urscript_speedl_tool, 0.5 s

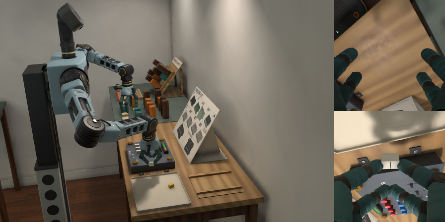R -105 810 1610, 2 94 33, -100 0 5, 17, tips 19 -15 131, 19 18 131, -19 7 127, -19 -6 127. L -252 746 2149, 0 100 0, 44 0 90, 80, tips 19 48 131, 19 -48 131, -19 -47 131, -19 47 131. Base. Camera 902, -2 34 94, 100 4 0

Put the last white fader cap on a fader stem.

speedl(in_tool([-0.202, 0.111, 0.073, -0.13, -0.01, -0.34]), a=5) # right
rq_move(250) # right
set_thumb([0.000, 0.000, 0.000]) # right
set_index([0.000, 0.000, 0.000]) # right
set_middle([0.000, 0.000, 0.000]) # right
set_ring([0.000, 0.000, 0.000]) # right
speedl(in_tool([0.001, 0.001, 0.001, 0.00, 0.00, 0.00]), a=5) # left
rq_move(72) # left
set_thumb([0.000, 0.000, 0.000]) # left
set_index([0.000, 0.000, 0.000]) # left
set_middle([0.000, 0.000, 0.000]) # left
set_ring([0.000, 0.000, 0.000]) # left
set_base([0.000, 0.000, 0.000])
